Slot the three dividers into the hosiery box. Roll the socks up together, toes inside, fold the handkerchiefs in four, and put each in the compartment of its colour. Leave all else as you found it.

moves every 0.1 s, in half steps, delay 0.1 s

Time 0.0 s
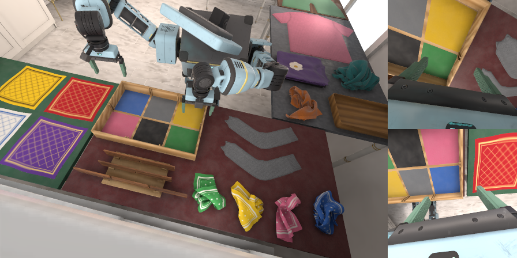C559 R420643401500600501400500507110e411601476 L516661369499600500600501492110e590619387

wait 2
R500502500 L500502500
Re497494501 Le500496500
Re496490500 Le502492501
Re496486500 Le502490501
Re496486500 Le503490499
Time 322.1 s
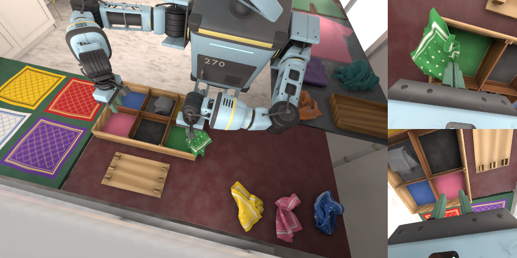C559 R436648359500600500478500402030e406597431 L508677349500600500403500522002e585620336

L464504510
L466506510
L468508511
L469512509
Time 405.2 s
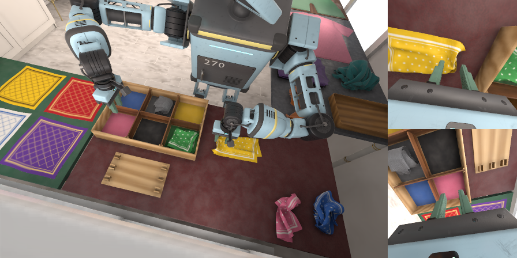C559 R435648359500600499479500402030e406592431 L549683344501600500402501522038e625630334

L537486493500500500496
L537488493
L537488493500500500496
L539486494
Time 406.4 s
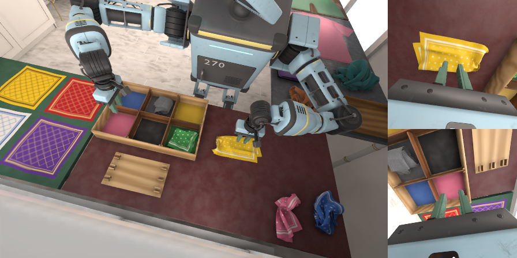C559 R435648359500600499479500402030e406592431 L570675341500600499402501522022e646624339

hold
hold
hold
L509506499
L520512499500500500496
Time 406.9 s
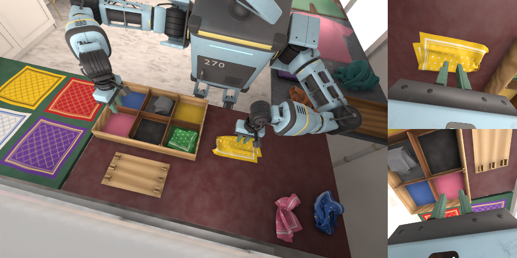C559 R435648359500600500479500402030e406592431 L570675341500600499402501522019e646624339

L531518497
L538522495500500500493
L543524495
L543524495
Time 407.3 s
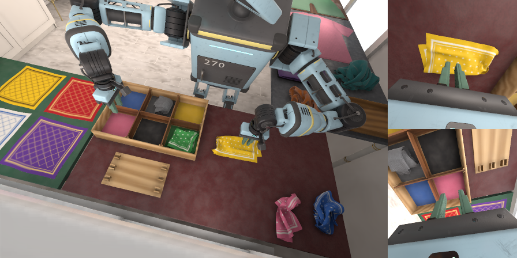C559 R435648359500600499479500402030e406592431 L577679340500600500402500522012e652624343

L541524494
L540524496502500501496
L542526497
L538528495
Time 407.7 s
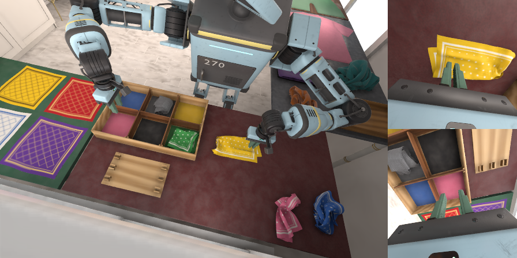C559 R435648359500600499479500402030e406592431 L587685339500600501402500522006e663625350

L529536498e519502518
L516540498e507504509
L507536498
L503528499
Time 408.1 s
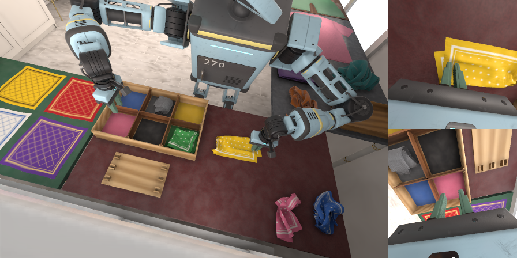C559 R435648359500600499479499402030e406592431 L591692338500600501402500522006e666625353

L499514502
hold
L500500500
hold
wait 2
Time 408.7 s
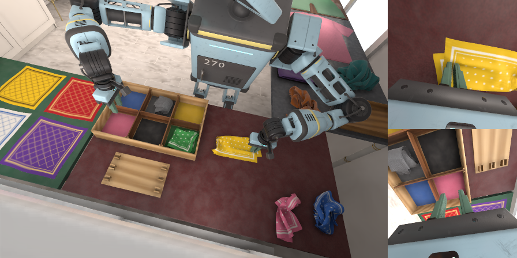C559 R435648359500600500479500402030e406592431 L591695338500600501402500522006e666626353

hold
L500502500
L500502500500498500500
L502502505500496500500
L505502508500494500500
L506502511500492500500
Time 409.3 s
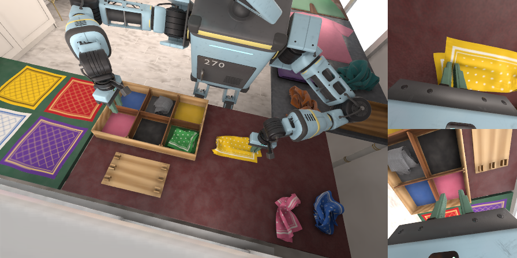C559 R435648359500600500479500402030e406592431 L592696339500600501402500520006e666627353

L506500511500492500500
L506500511500492500500
L508500512500492500500
L508502512500494500500
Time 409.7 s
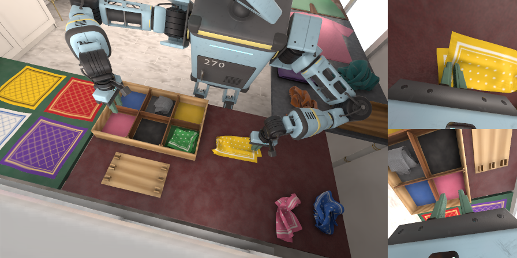C559 R435648359500600500479500402030e406592431 L593696342500600501401500514006e667627355

L506502511500494500500
L506502511500492500500
L506502511500492500500
L508500512500492500500
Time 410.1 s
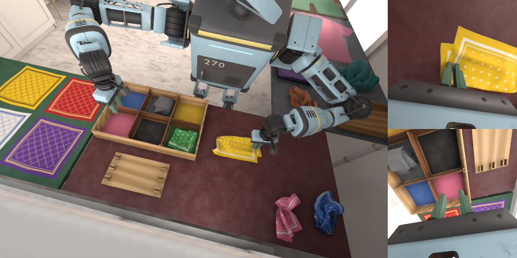C559 R435648359500600500479500402030e406592431 L595696344500600500400500508006e669627357

L508500512500492500500
hold
hold
hold
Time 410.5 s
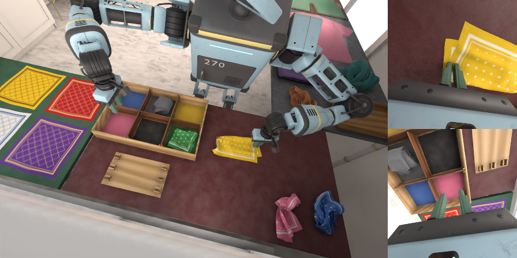C559 R435648359500600499479500402030e406592431 L596696346500600500400500504006e671627358

L500486500
L498470499
L494454500
L487444499501504498510
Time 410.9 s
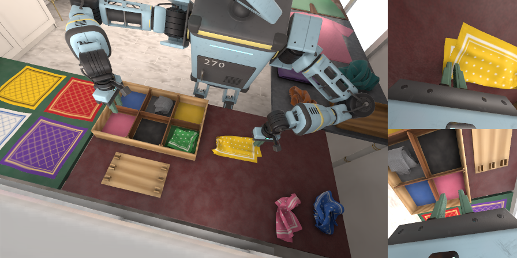C559 R435648359500600499479500402030e406592431 L595690346500600500400500504006e671625358

L471446497500510500500
L456454496500514500517
L450458496500516500500
L450460496500518500504
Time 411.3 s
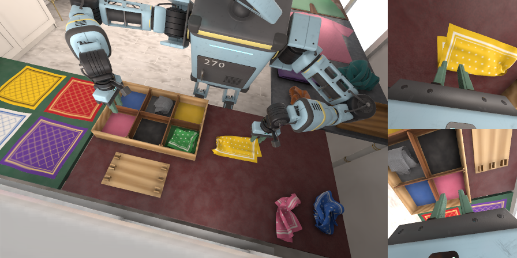C559 R435648359500600500479500402030e406592431 L589681345500600500401500512026e667623353

L458468497500514500500
L470478499500510500500
L483490500
L496498499
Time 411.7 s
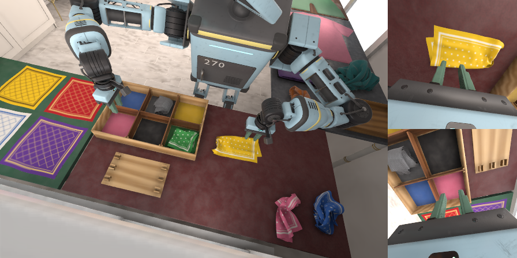C559 R435648359500600500479500402030e406592431 L581674345500600500402500522030e658622346

hold
hold
L505508498500500500497
L511516494500500500490
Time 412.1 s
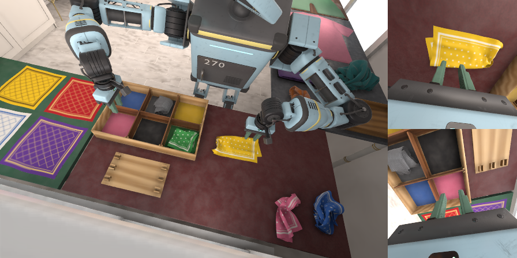C559 R435648359500600499479500402030e406592431 L581675345500600500402500522030e658622346

L520526488
L525532484500500500494
L528536483
L526538482500500500494
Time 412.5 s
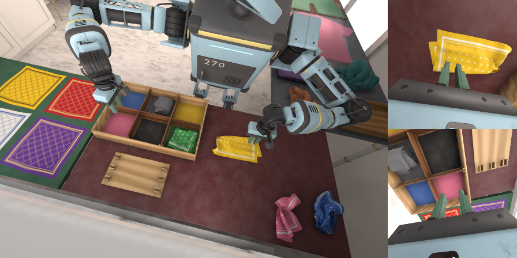C559 R435648359500600499479500402030e406592431 L585681342500600500402500522014e661624348

L525538484
L523538485
L516540491
L510544495
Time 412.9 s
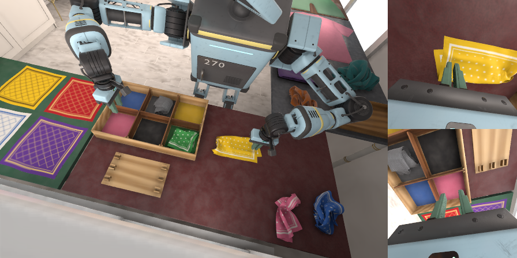C559 R435648359500600499479499402030e406592431 L590689338500600500402500522006e665625352

L503536497e497506501
L500526500
L500512500
hold
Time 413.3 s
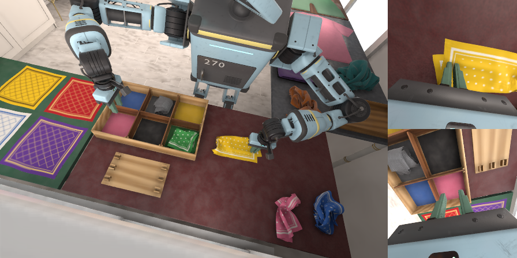C559 R435648359500600499479499402030e406592431 L591696338500600500402500522006e665627353

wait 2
L500502500
hold
L500504500
hold
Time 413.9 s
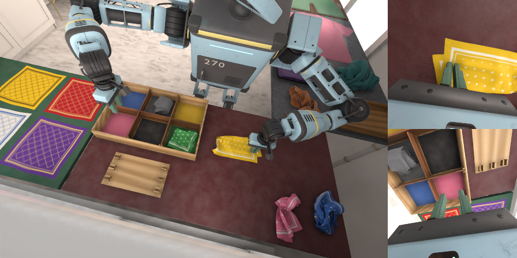C559 R435648359500600500479500402030e406592431 L591696338500600500402500522006e665628353

L502502505500498500500
L505504508500494500500
L508504512500492500500
L510502512501492498500
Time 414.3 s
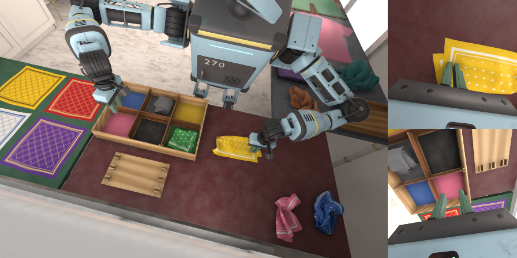C559 R435648359500600499479500402030e406592431 L591697339500600500402500520006e666628354

L509504514501492498500
L508504514500492500500
L508502514502492501500
L508504514502492501500
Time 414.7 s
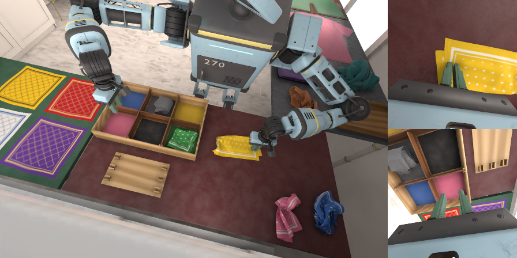C559 R435648359500600500479500402030e406592431 L593697341500600500401500514006e667628355

L508504512500492500500
L508502512500494500500
L509502514501494498500
L508504514501492498500
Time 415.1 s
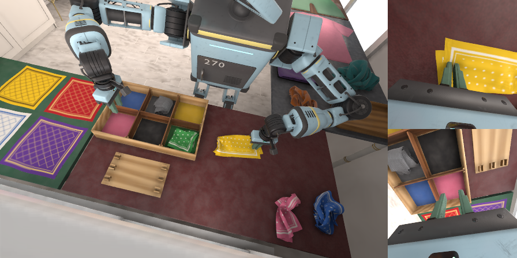C559 R435648359500600500479500402030e406592431 L595697344500600500400500508006e669627357

L505504508
L503502503502498501500
hold
hold
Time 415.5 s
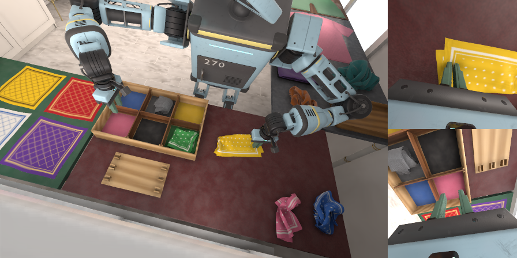C559 R435648359500600500479500402030e406592431 L595697345500600500400500505006e670627358

hold
L500488500
L500472500500500500503
L496454499
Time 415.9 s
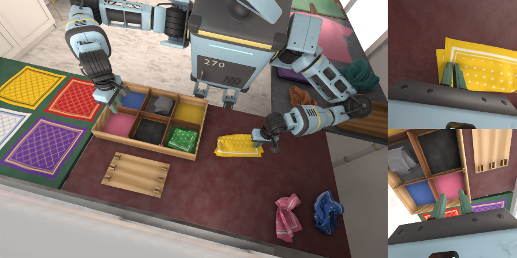C559 R435648359500600500479500402030e406592431 L596695345500600500400500505006e670627358

L487444499500504500509
L471444497500510500500
L456450496500514500509
L449458498500516500500
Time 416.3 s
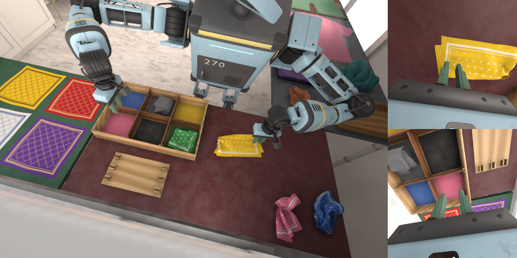C559 R435648359500600499479499402030e406592431 L591684345500600500400500510023e669624355

L451460498500516500505
L460468498500512500500
L473476498502508501500
L485488499502506501500
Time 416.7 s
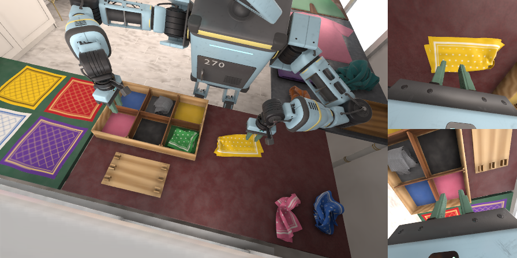C559 R435648359500600500479500402030e406592431 L581675345500600500402500521030e658623346

L496496500500502500500
hold
L500500500
L498502499
L487504499500498500500
